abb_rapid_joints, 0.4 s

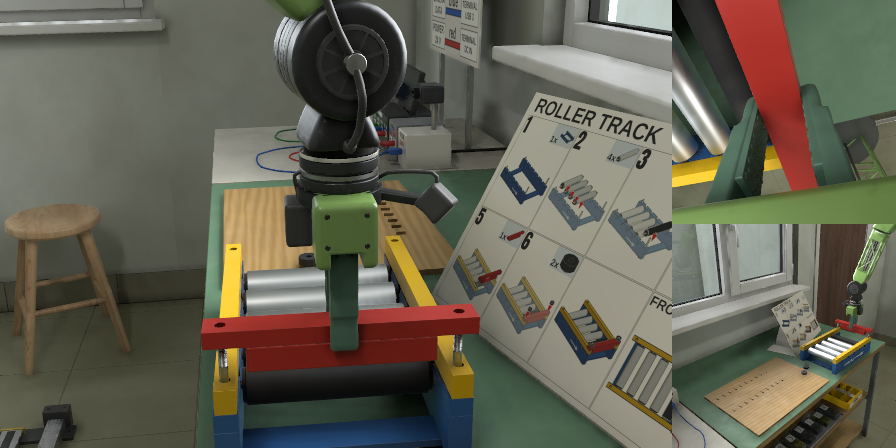R joints 14 41 121 0 18 8, 713 -169 122, 0 0 -100, -39 -92 0, 28. Torso joints 699. Base. Camera 427 -699 434, 44 84 -32, 88 -47 -2
MoveAbsJ [14.5,41.3,120.9,-0.2,18.0,8.5], vmax, fine, tool0;
g_MoveTo 27.6;
Set_torso [699.0];
Set_base [0.0,0.0,0.0];

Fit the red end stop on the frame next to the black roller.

MoveAbsJ [14.5,42.2,121.1,-0.2,16.9,8.5], vmax, fine, tool0;
g_MoveTo 0.0;
